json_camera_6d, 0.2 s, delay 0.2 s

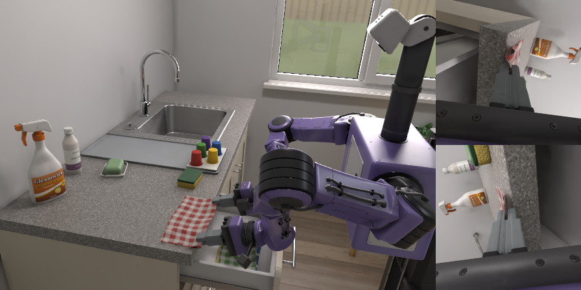R -4 185 1129, -94 16 31, 26 91 33, 2. L -44 259 960, -94 17 31, -27 -91 -33, 2. Base. Camera 1555, 4 -91 -41
{"right": {"position": [-0.004, 0.185, 1.129], "rotation": [0.231, -0.388, 0.892, 0.262, 0.908, 0.327], "gripper": 0.002}, "left": {"position": [-0.044, 0.259, 0.960], "rotation": [-0.224, 0.389, -0.894, -0.269, -0.906, -0.327], "gripper": 0.002}, "base": [0.000, 0.000, 0.000]}

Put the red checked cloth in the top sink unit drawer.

{"right": {"position": [-0.004, 0.181, 1.127], "rotation": [0.232, -0.387, 0.892, 0.280, 0.905, 0.320], "gripper": 0.000}, "left": {"position": [-0.044, 0.256, 0.958], "rotation": [-0.224, 0.395, -0.891, -0.292, -0.899, -0.325], "gripper": 0.000}, "base": [0.000, 0.000, 0.000]}
